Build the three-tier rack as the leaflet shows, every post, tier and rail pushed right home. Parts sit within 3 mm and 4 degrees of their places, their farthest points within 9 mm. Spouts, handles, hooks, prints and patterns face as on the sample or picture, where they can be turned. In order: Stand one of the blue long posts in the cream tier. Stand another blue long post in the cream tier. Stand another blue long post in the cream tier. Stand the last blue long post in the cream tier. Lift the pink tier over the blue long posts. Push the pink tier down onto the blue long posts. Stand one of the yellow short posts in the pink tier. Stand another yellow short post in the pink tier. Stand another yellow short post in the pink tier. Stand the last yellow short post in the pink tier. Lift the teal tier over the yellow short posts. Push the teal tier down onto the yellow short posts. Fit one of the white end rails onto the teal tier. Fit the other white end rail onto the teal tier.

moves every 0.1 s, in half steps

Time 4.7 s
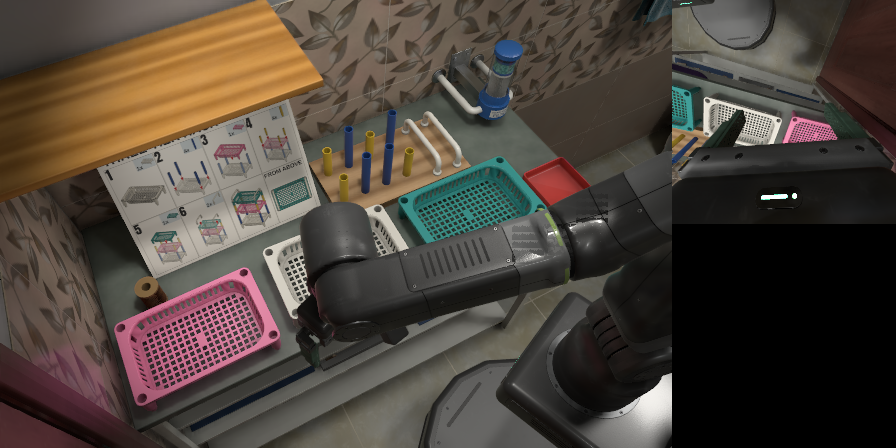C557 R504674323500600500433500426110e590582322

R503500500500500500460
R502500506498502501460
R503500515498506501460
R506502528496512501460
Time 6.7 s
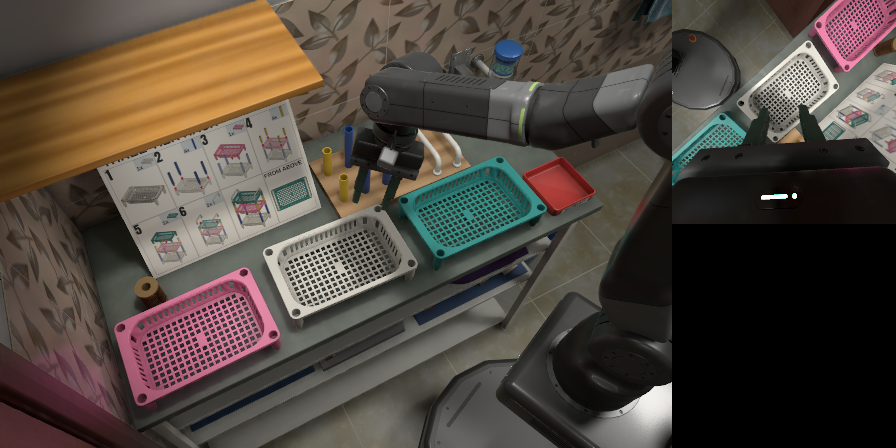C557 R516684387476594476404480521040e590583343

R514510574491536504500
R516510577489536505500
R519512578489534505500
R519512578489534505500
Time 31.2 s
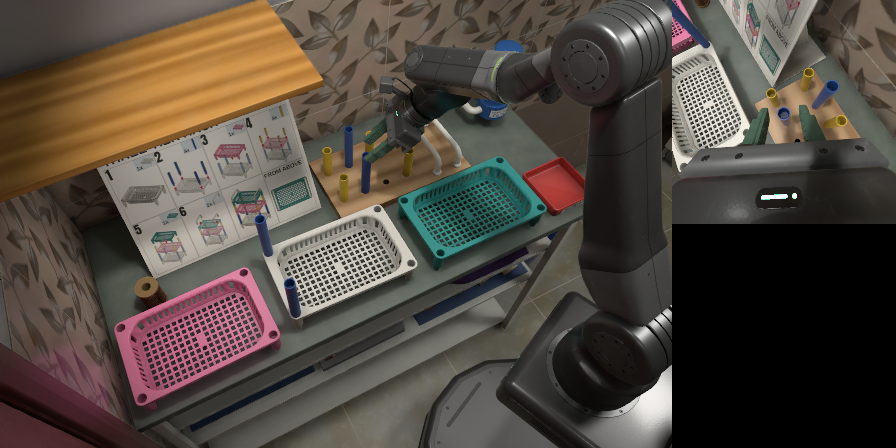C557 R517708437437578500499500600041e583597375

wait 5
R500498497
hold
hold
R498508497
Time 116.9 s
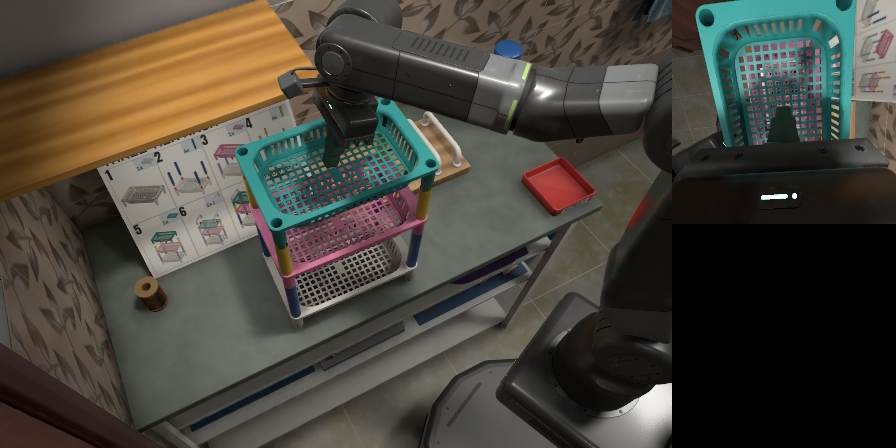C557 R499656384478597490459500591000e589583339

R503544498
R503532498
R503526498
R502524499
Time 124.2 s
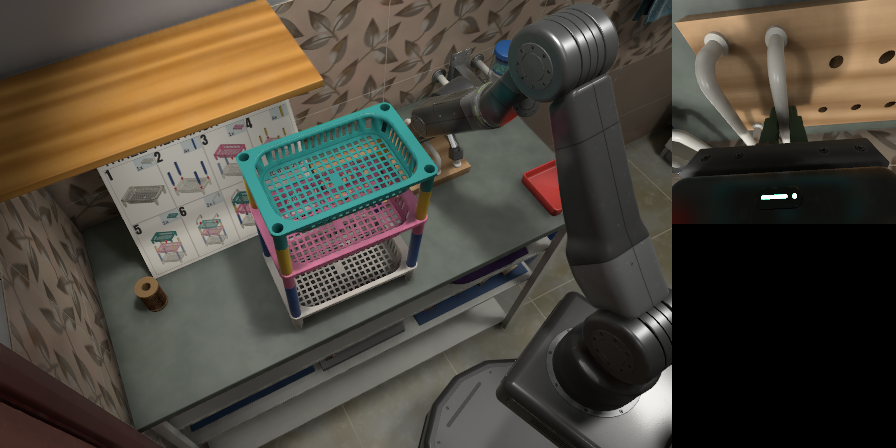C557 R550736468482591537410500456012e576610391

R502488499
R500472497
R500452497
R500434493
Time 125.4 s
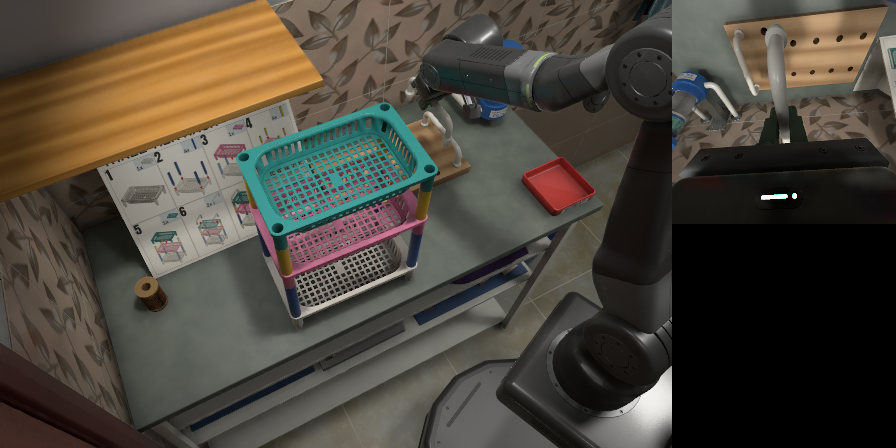C557 R548690453482591537410500456012e591588360

R489410444
R487408445
R484408447
R480410448
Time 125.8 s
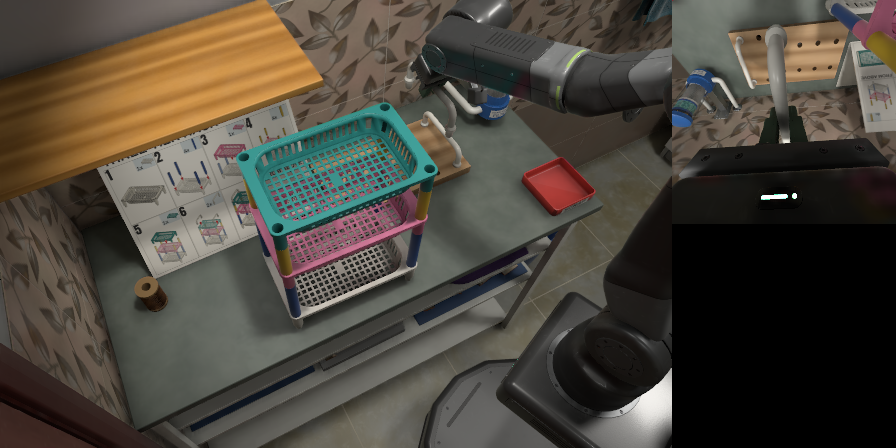C557 R544668440483591537410501456012e598582346

R474412447
R472414444
R470420438
R468426432
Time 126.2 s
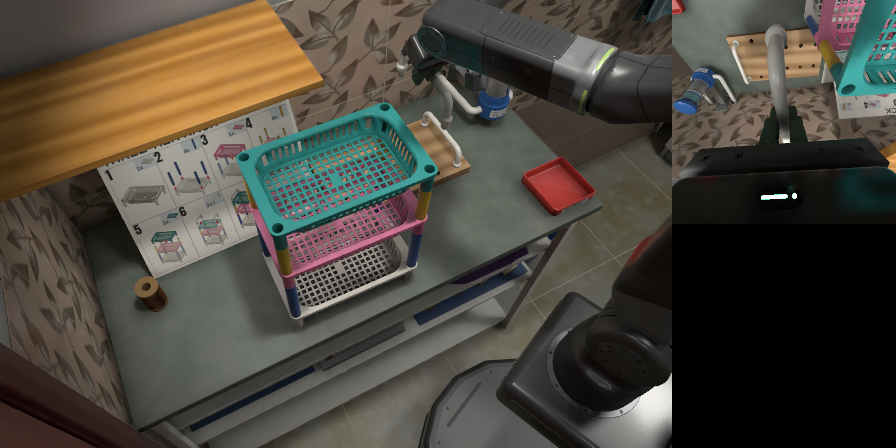C557 R538651427483591537410501456012e604580337

R466434426499500498500
R464442420
R458450419
R451456419
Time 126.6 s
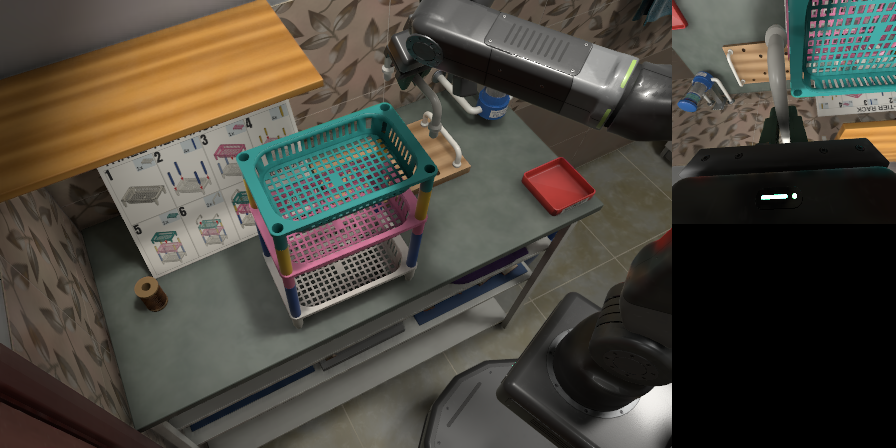C557 R529638410484592537410502457012e609579331

R441462422
R432468426
R421476436500500500500
R414482443
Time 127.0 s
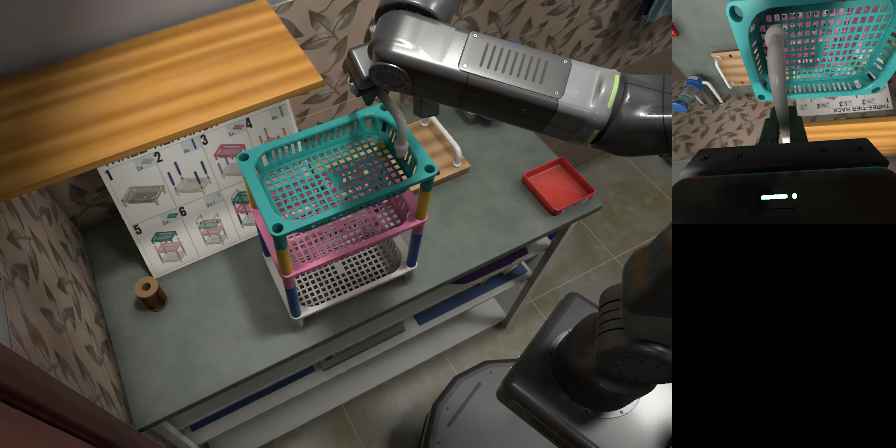C557 R514632395484592537410502457012e606580330

R410490447
R409496450500500503500
R409502453
R412508457
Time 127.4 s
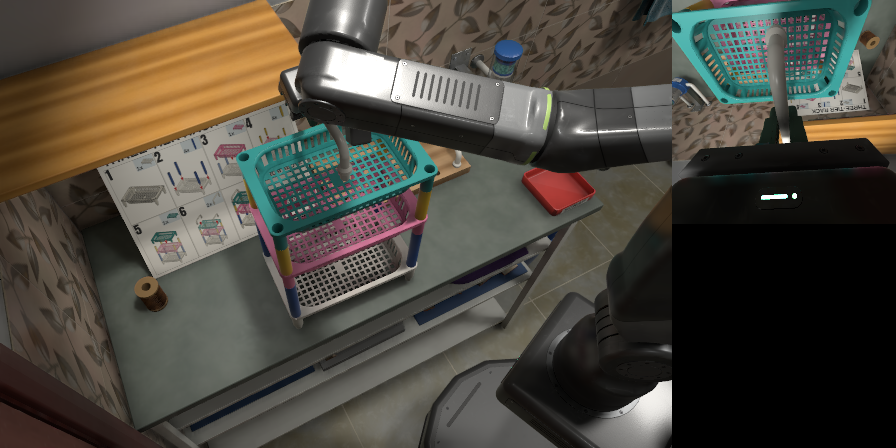C557 R494631384484591537410501457012e592582331

R421514463500500500500
R436514470
R458512479501502502500
R475508486
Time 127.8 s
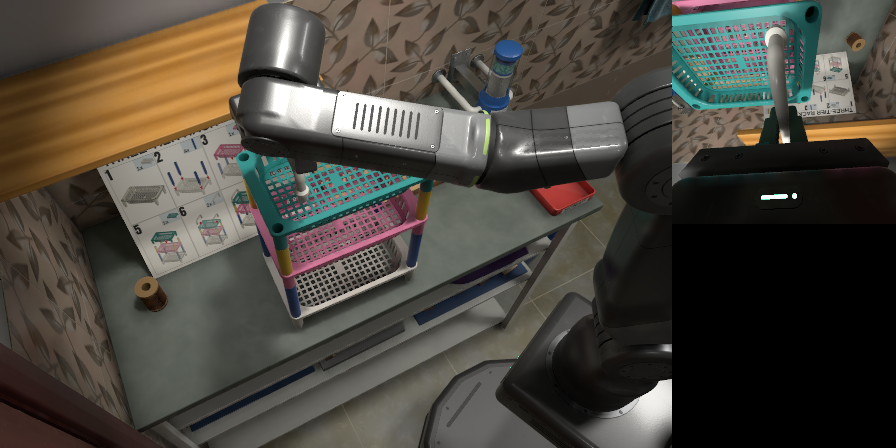C557 R481635379484591538409502458012e579585331

R491504494
hold
hold
hold
hold
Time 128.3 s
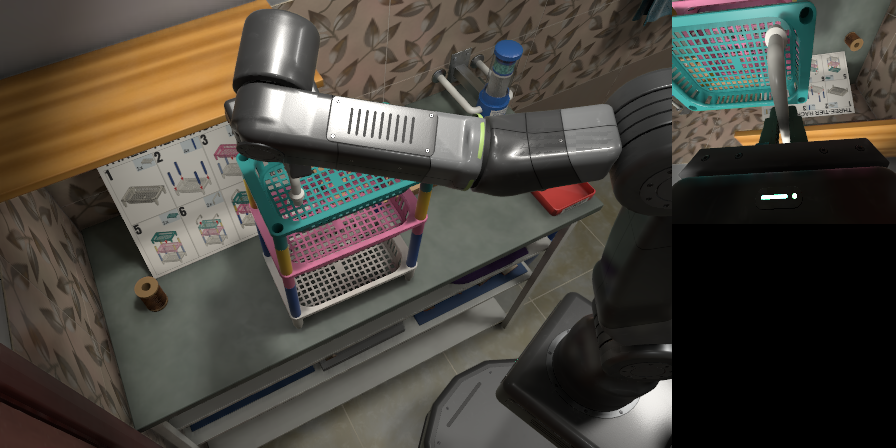C557 R480635378484591538409501458012e578586331

hold
R507498503
hold
hold
hold
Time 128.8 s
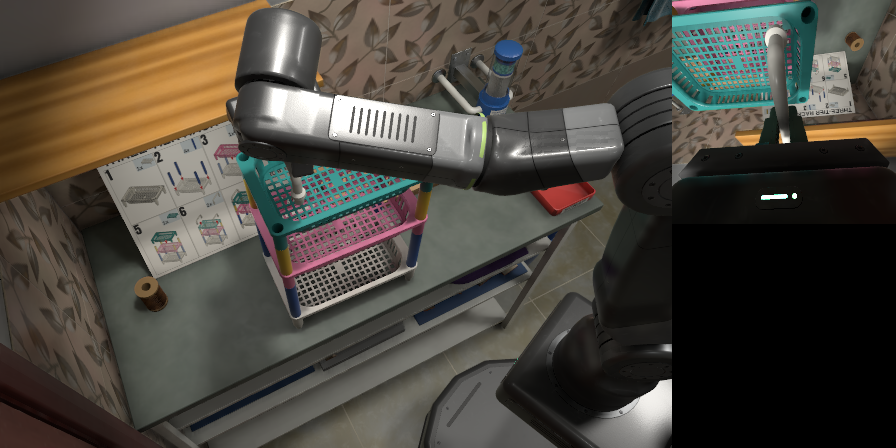C557 R481635378484591538409501458012e578586331

R491502494
R480508490
R467520482
R461530481
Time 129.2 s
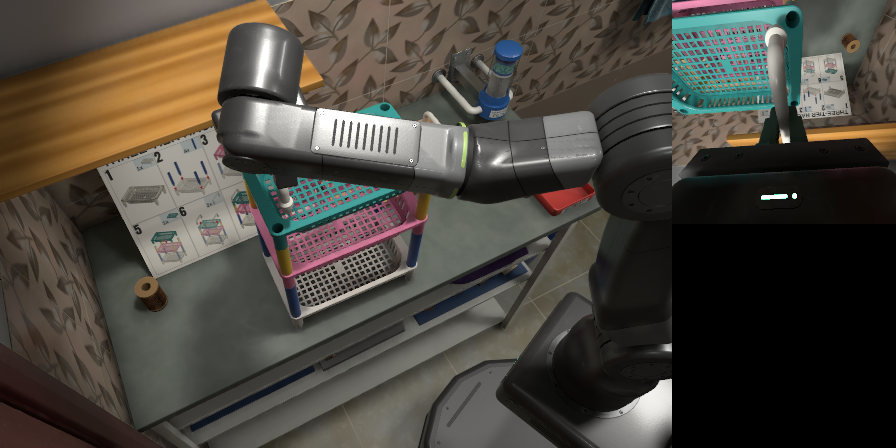C557 R475638376484591538409501458012e574587330

R472530486
R488526494
R499524498
R502524499
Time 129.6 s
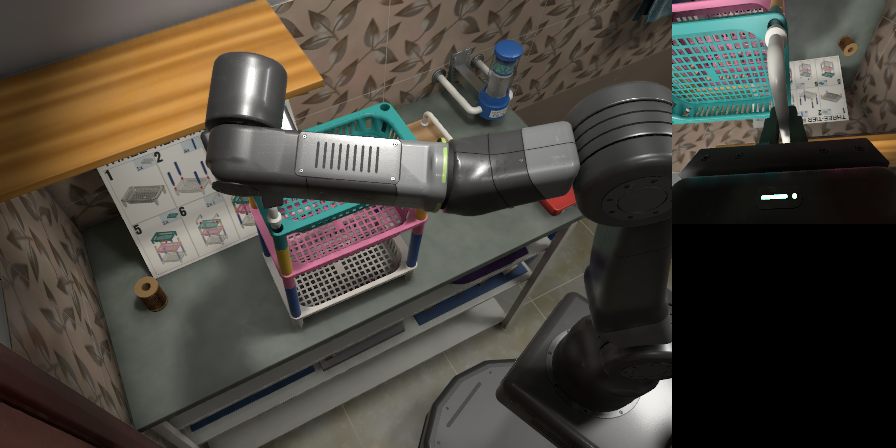C557 R472645374484591538409501458012e570589330

R504524499
R504524499
R503528500
R501534502499500498500
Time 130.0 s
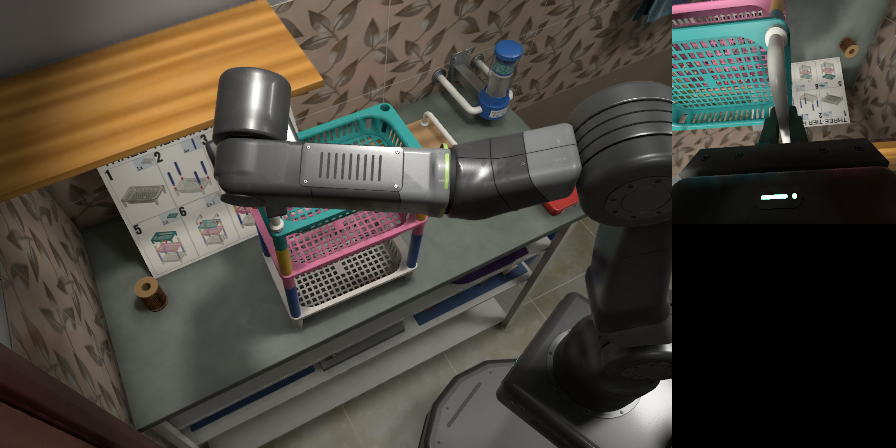C557 R472649374483591538409501458012e571589330

R501532504498500497500
R501526504
R501526504
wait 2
R501514502499500498520
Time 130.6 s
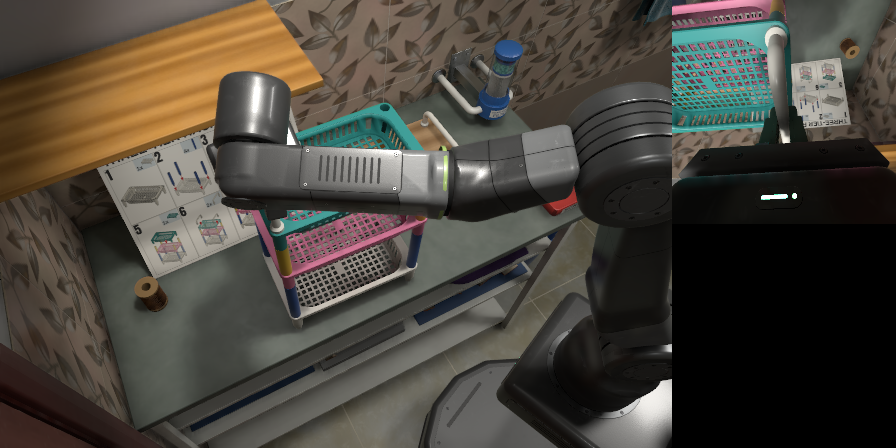C557 R472649374483591538409501458012e570589330

R501502502499500498525
R501500502
hold
R503500500
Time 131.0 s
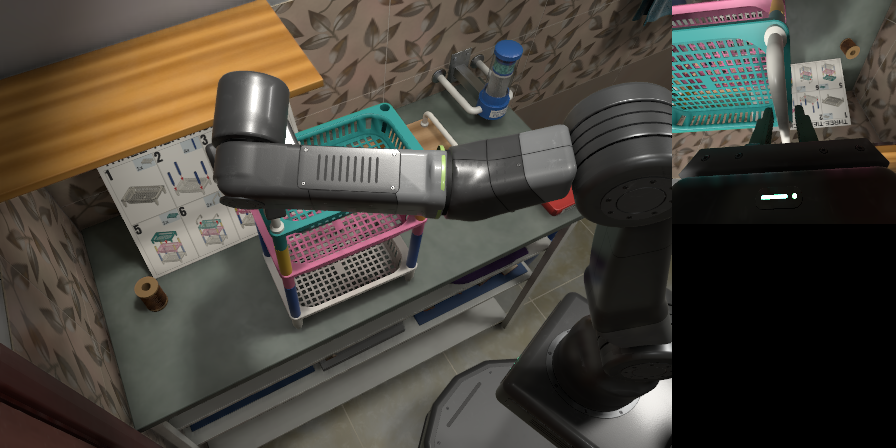C557 R472650374484591538409501458037e570589330

hold
hold
R504496499
R505486496
R506472495
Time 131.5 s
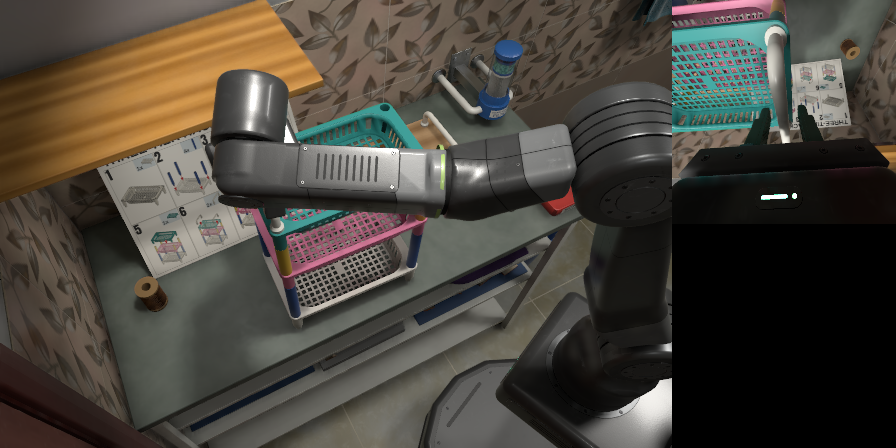C557 R472649374484591537409501458037e570589330

R509454496
R514442499
R533442518
R553448543
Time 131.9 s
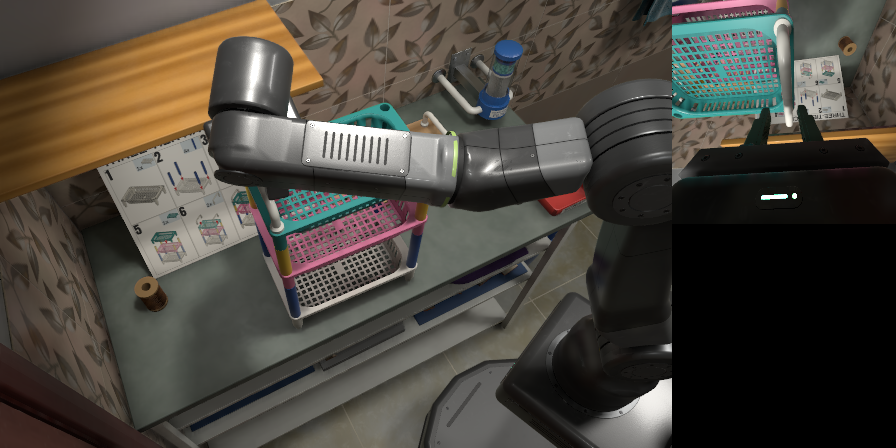C557 R475638375484591537409501458037e573588330

R569462564
R574480575
R576496578500498500500
R578504577
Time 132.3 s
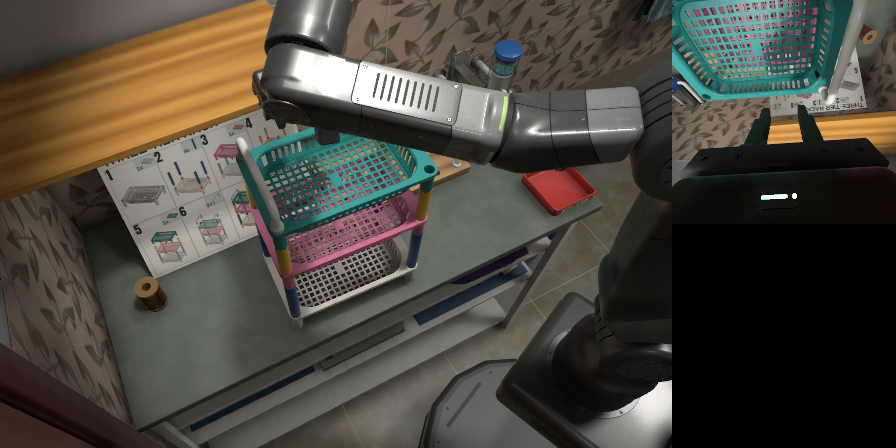C557 R490633390484591537409501457037e584584334

R578512577
R578520577
R576528574
R573534573
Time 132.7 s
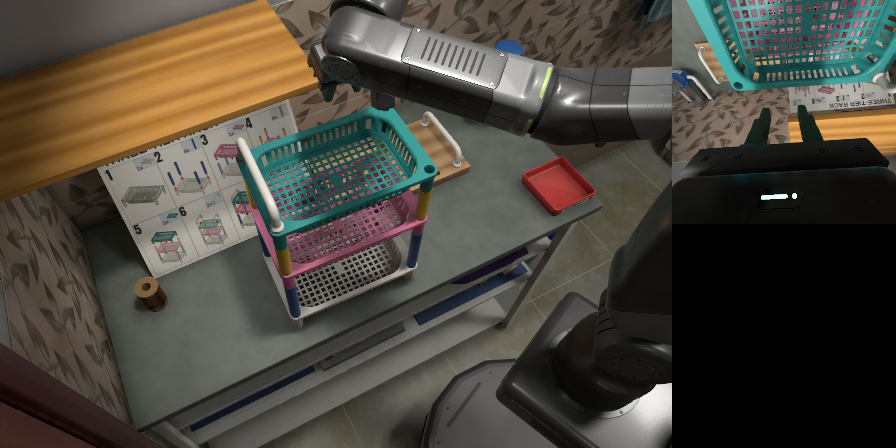C557 R506638407483591537410501457037e594582336

R568540574
R562548576501500502500
R557554575
R553558573
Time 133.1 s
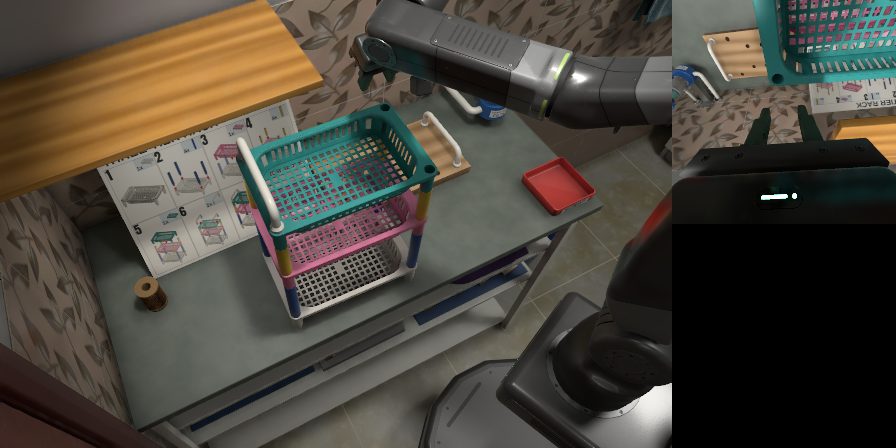C557 R520648423482591537410500457037e597581339

R550562572
R549566568
R553570563
R554572557500500500500
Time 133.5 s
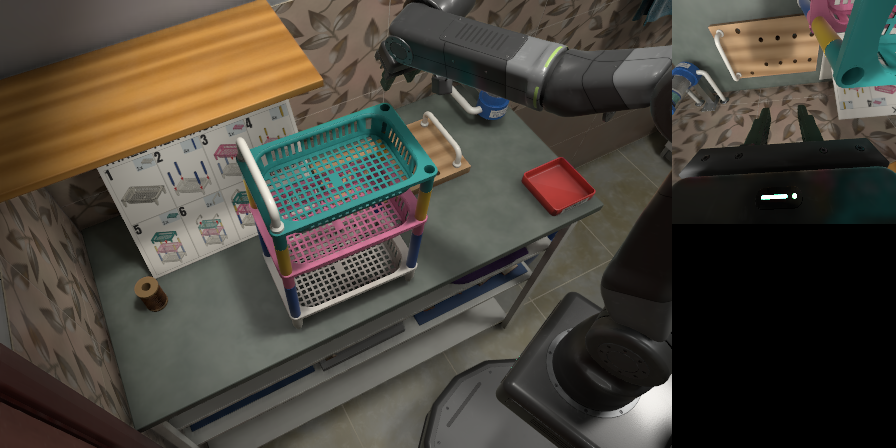C557 R530662438483591537410500457037e594583346

R556574553
R556576550
R555576549
R555576549
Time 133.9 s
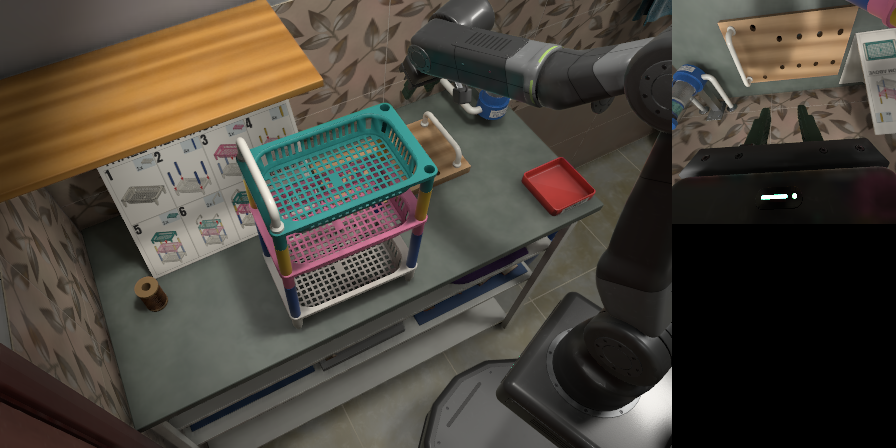C557 R541677448482591537410500457037e592586355

R554578550
R552580548
R550582548
R547584545
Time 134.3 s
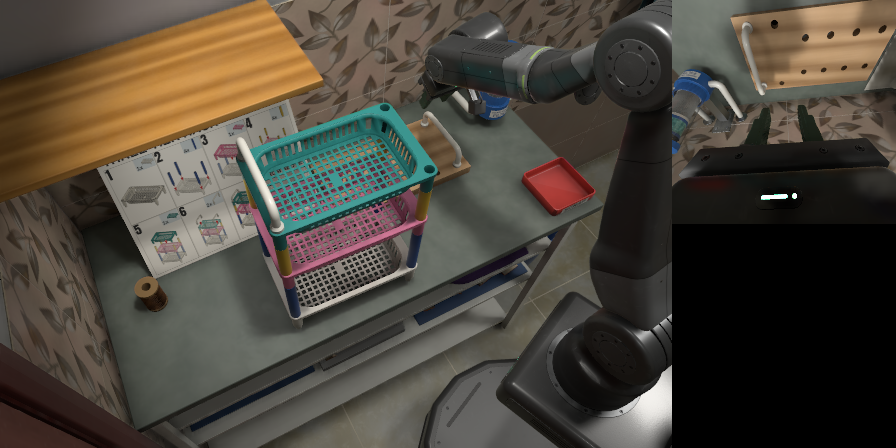C557 R553697461482591537410500457037e590591368

R546584543500498500500
R543584538
R535576531
R525564524
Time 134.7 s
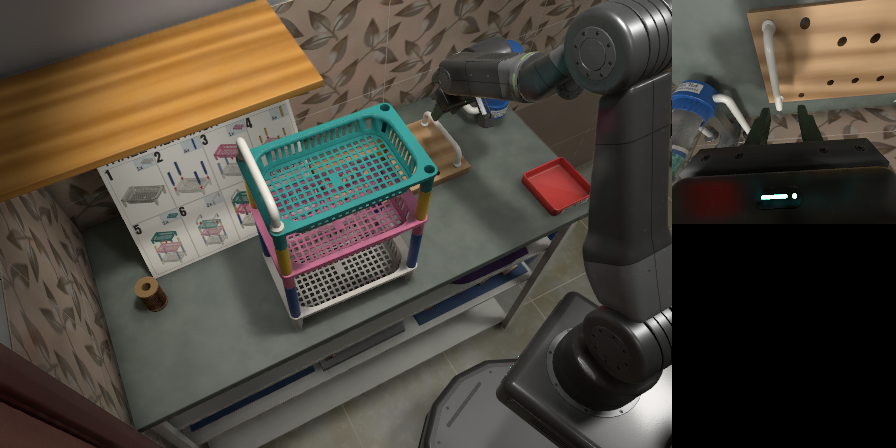C557 R562715470482592536410500456037e588599382

R515546514
R505532506
R501516502
hold
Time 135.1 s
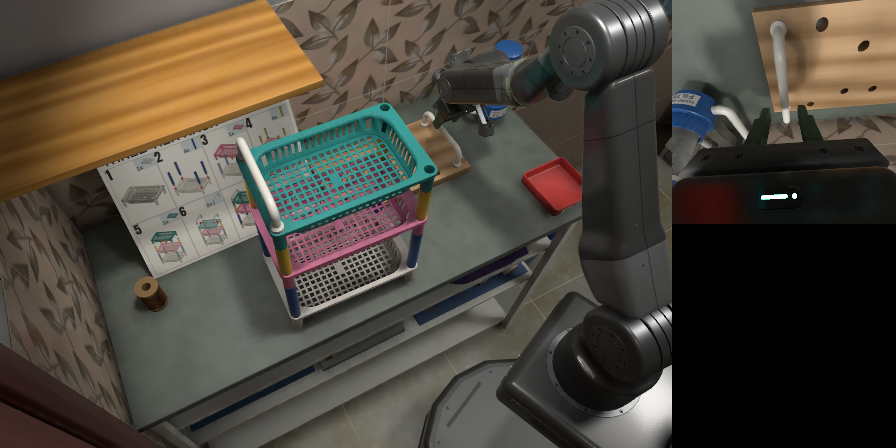C557 R564723472482591536410500456037e587603388

hold
hold
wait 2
R498498494
hold
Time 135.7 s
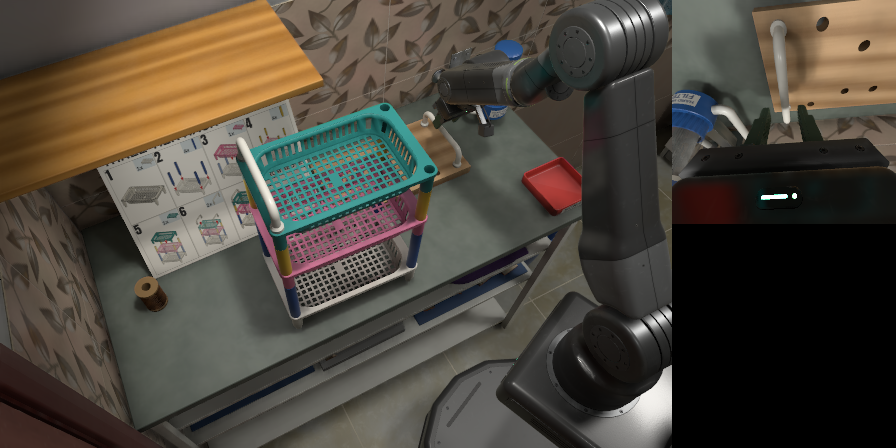C557 R564723472482591536410500456037e587603388

hold
hold
R497508500
R497522502
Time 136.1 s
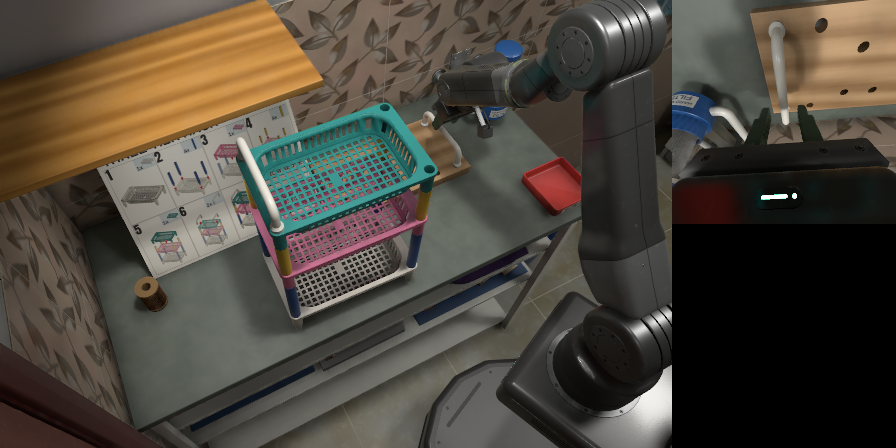C557 R563725472482591536410500456037e586603388

R496540505
R496550505
R496544505
R498530504
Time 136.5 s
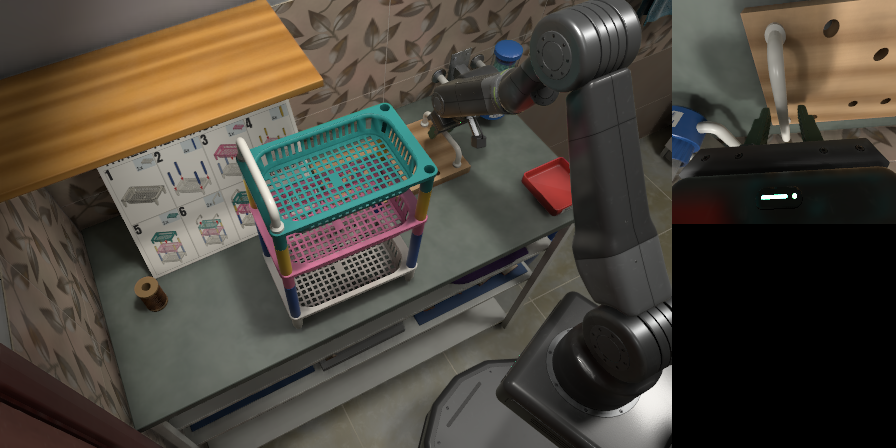C557 R563734474482591536410500456037e584609394

R500514500
hold
hold
R500498497500502500463
hold
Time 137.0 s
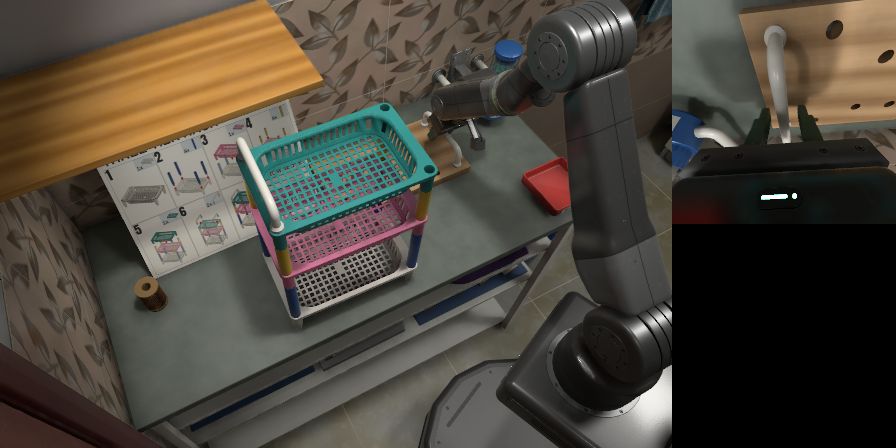C557 R563735474482591536410500457037e583610395

R499500498
hold
hold
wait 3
R500488497
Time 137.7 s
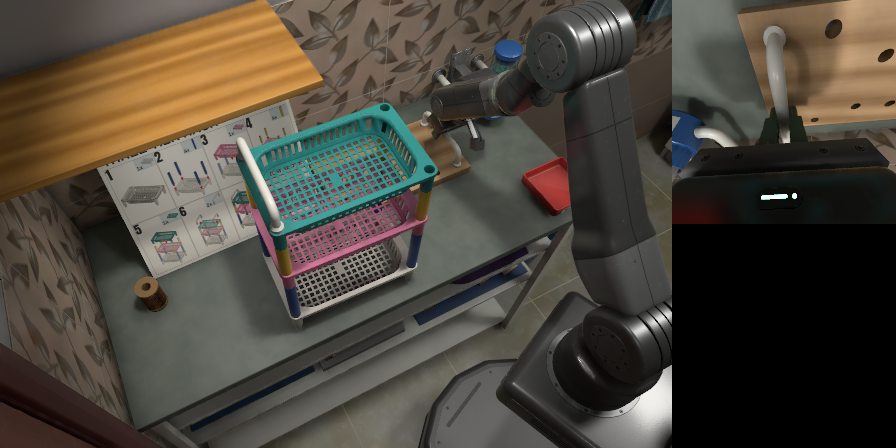C557 R563736474482591536410500457012e583610395

R500472497
R499448496
R497430492
R491414481
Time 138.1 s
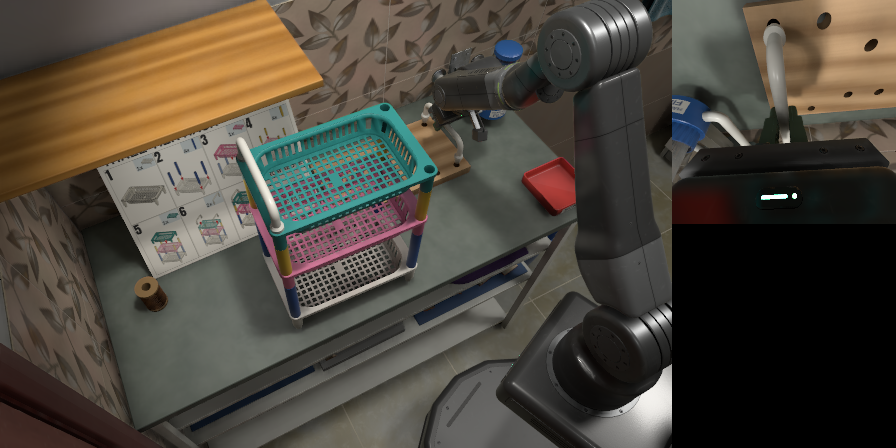C557 R562726473482591536410500457012e585605389

R485404469
R481400457
R479402451
R481404450
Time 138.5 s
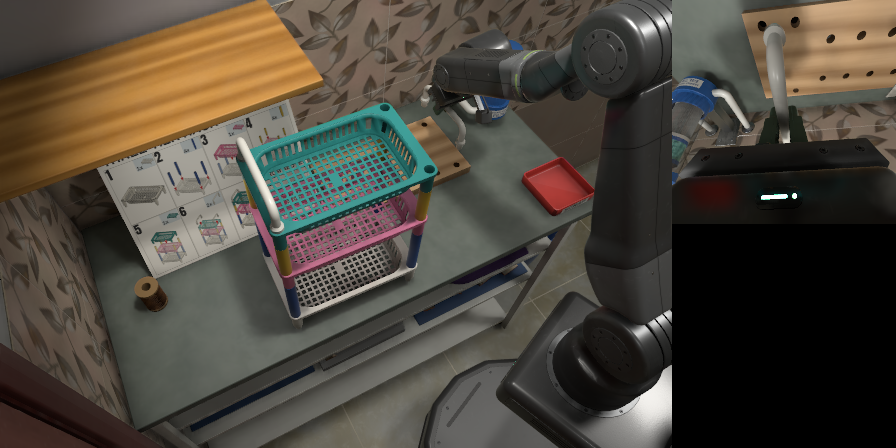C557 R559708467482591537410500457012e589594374

R484404450500502500500
R481406447
R477408445
R475410442
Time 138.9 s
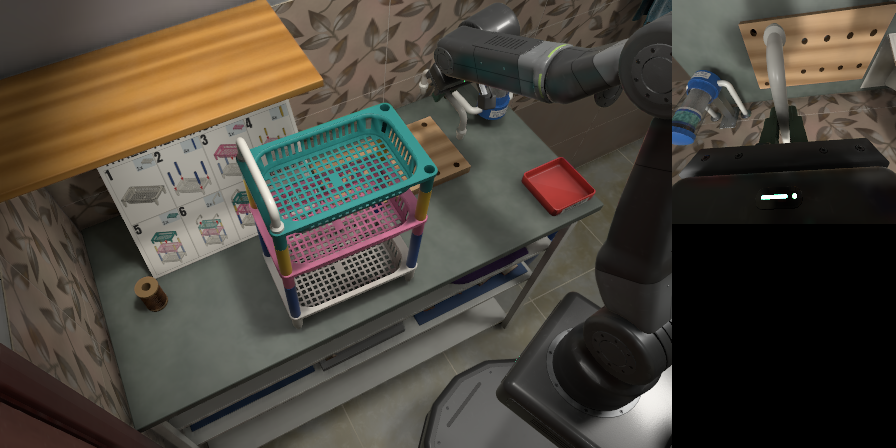C557 R554685454483591537409500458012e595586358

R475410439
R484410440
R489408444498502501500
R488408442
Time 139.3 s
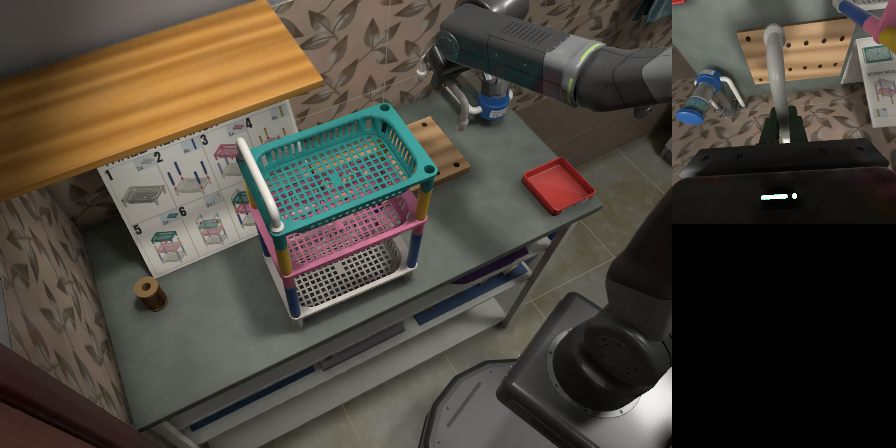C557 R550666442483591537409500458012e602581344

R483412439
R472422431
R462432427497500500500
R454442422
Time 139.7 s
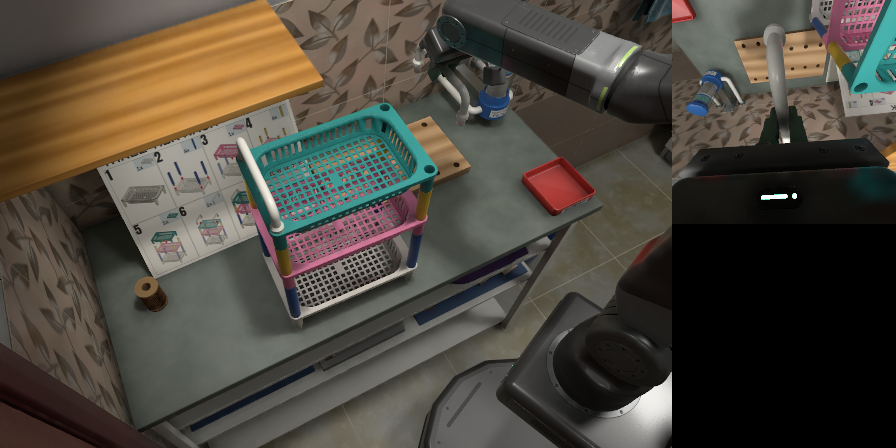C557 R544648427483592536409499459012e609579333

R452452421
R458464425
R464474437
R474486454
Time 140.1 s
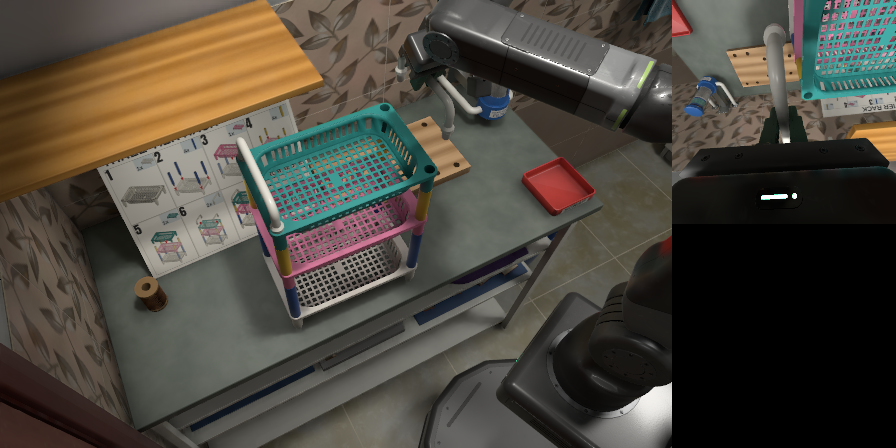C557 R535640412483592536409499459012e612579329

R483492470
R492496486
R499498496
hold
R500500500
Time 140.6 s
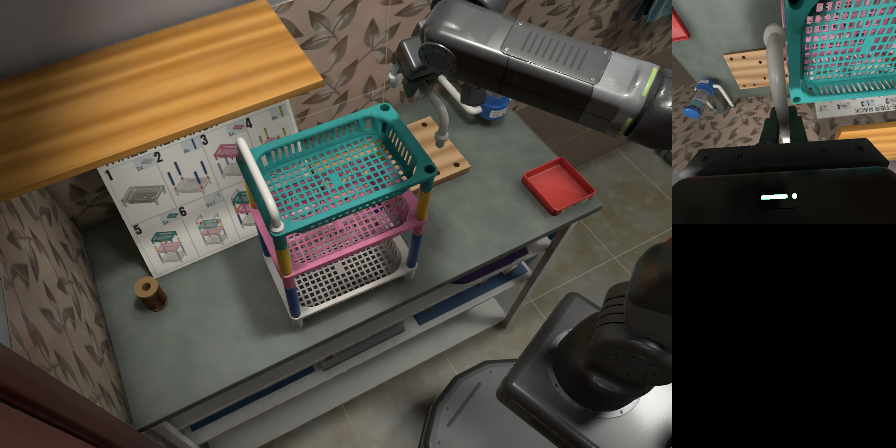C557 R533639408483592536409499459012e613579328

hold
hold
hold
R501502502
hold
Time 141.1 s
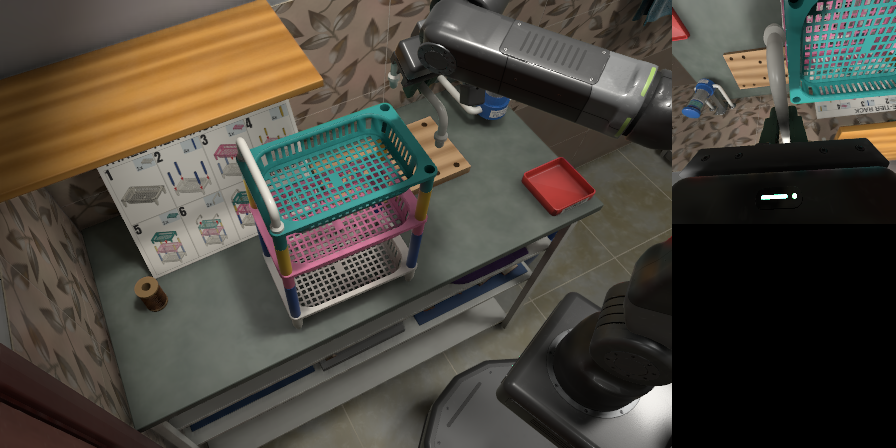C557 R533639408483592536409499459012e613579328

hold
hold
R499498491503500500500
R493498480
R488502469
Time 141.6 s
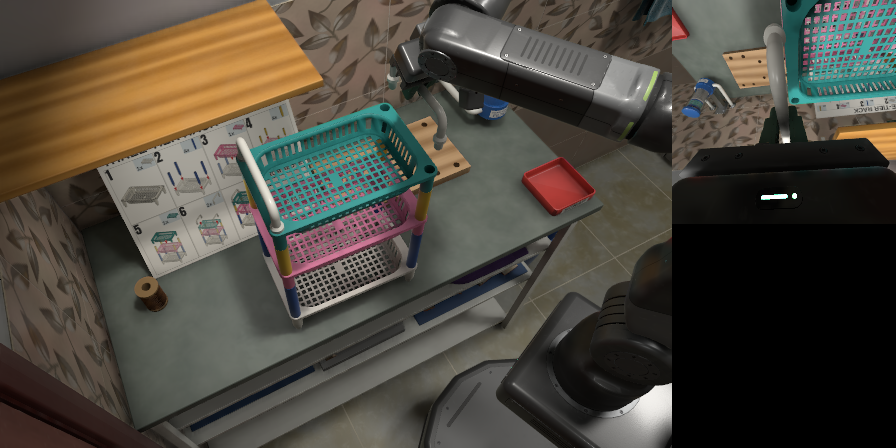C557 R532639406483591537409499459012e614579328

R484510467
R488514477
R495518486
R499520496
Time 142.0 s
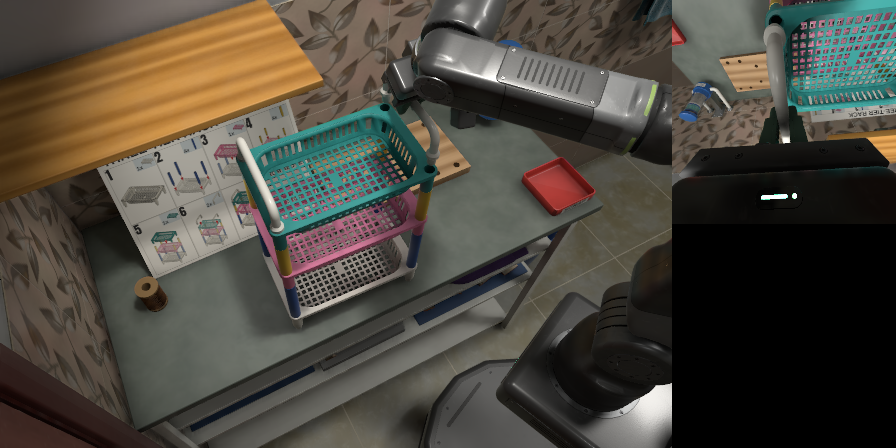C557 R529642401483591537409500459012e614579327

R502524499
R500526500
R500528500
R501526502
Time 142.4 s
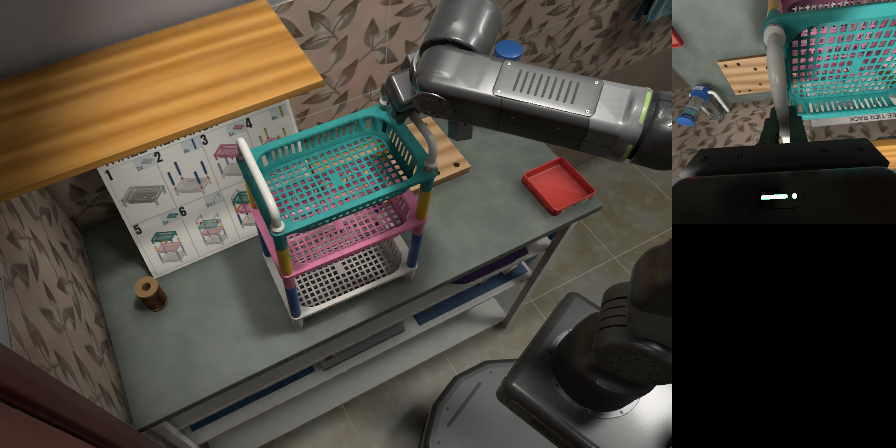C557 R529647401483591537409499459012e614579327

R501530502
R501528502
R501526502496500498500
hold
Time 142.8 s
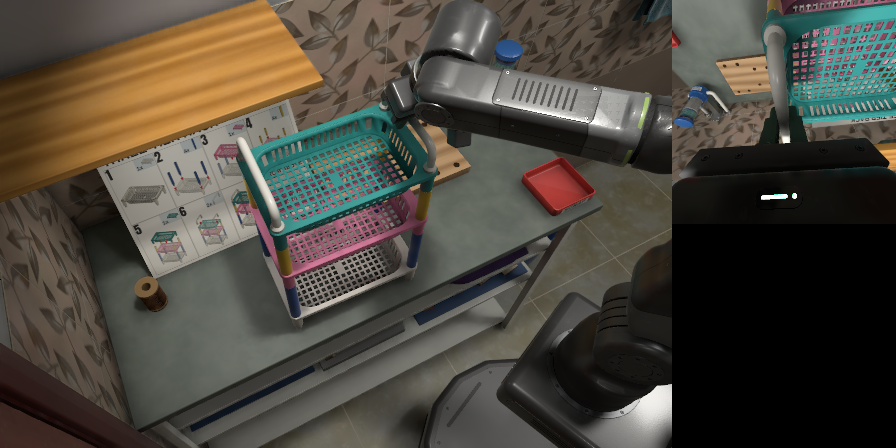C557 R529649401482591538409499459012e613579328

hold
R500514500496500498520
R502504499499500498525
R503502500
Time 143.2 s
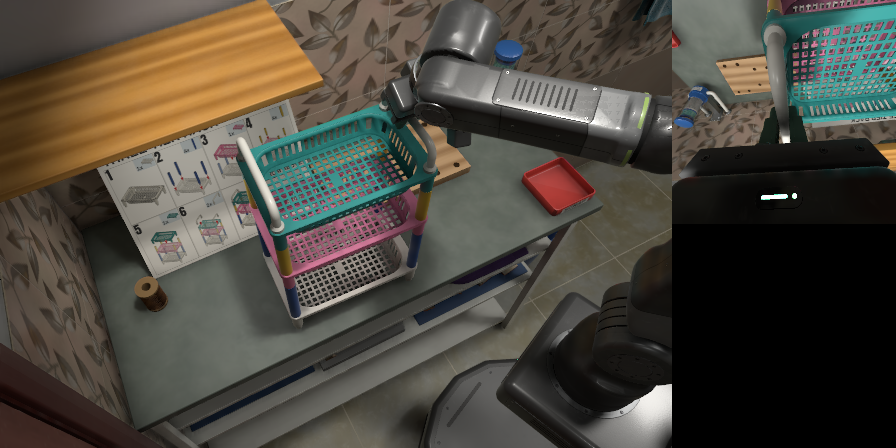C557 R529649401482591537409499459012e614579327

hold
R500500500
R502496499
R503488498
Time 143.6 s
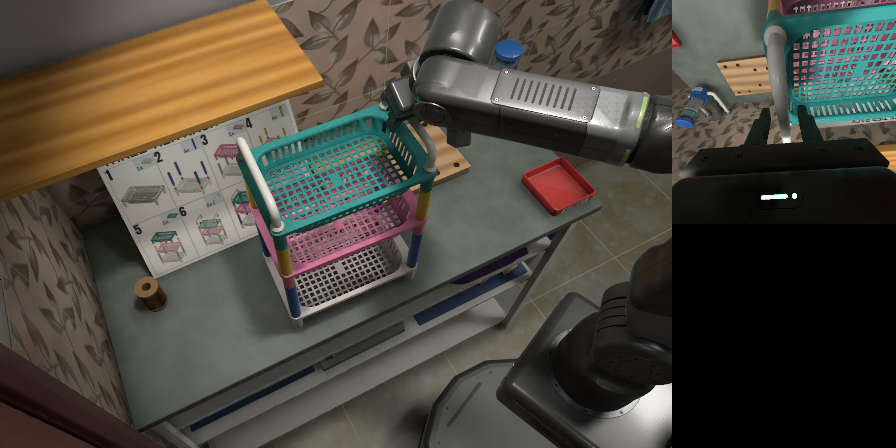C557 R529649401483591537409499459037e614579327

R504476495
R504458492
R506444488500500500533
R519438479
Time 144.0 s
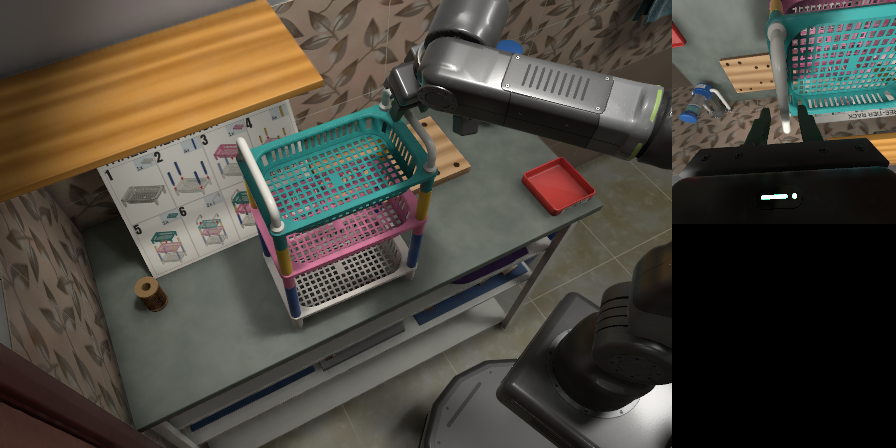C557 R530641399483591537409499459037e616579326

R532442469
R540454463
R540468463
R533480471
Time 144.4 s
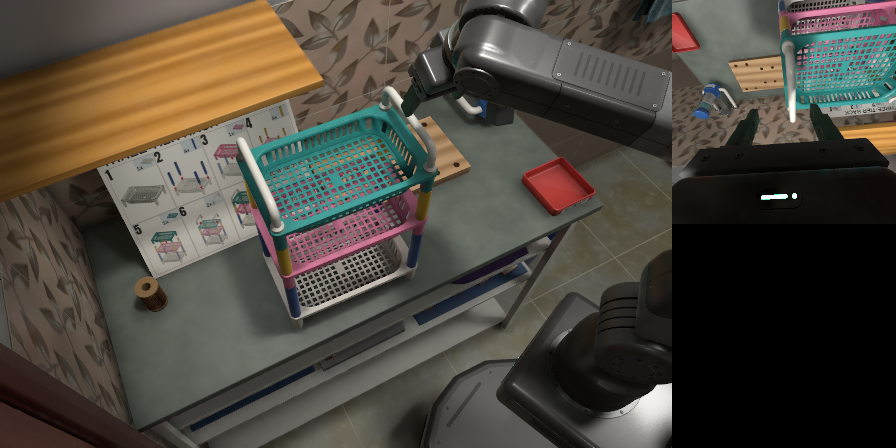C557 R538631392482591537409499459070e626580322

R523488481
R510494490
hold
hold
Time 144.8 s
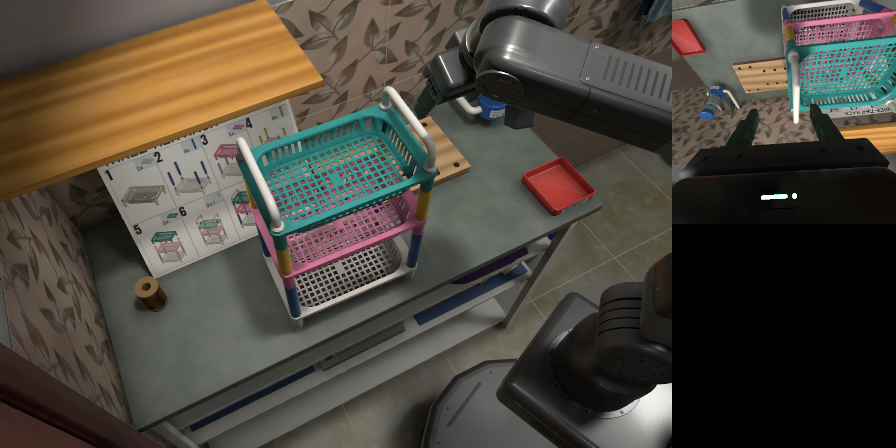C557 R541629389482591537409499459070e630580321

hold
hold
hold
hold
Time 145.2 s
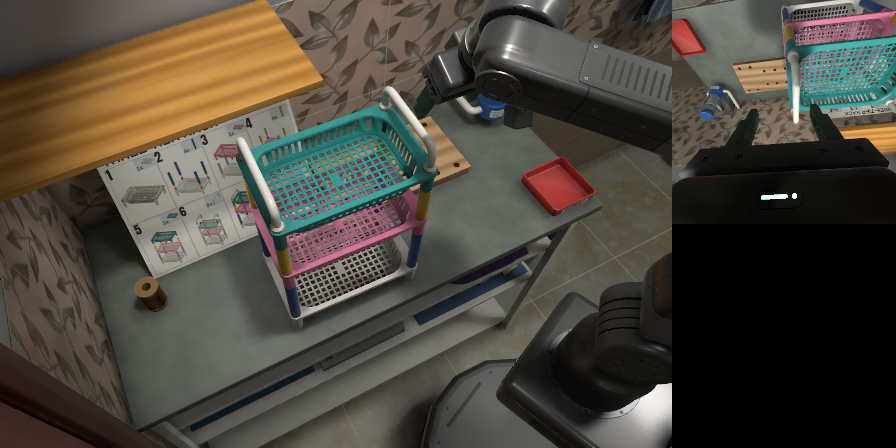C557 R541629389483591537409499459070e630580321

hold
hold
hold
hold
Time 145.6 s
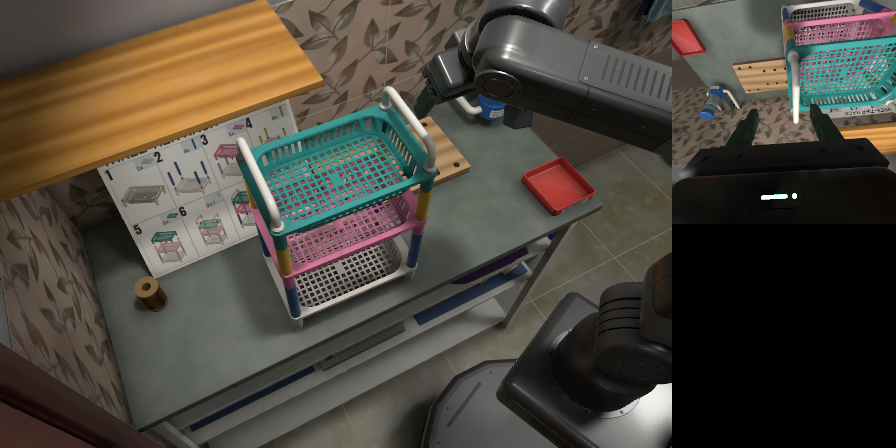C557 R541629389483591537409499459070e630580321

done
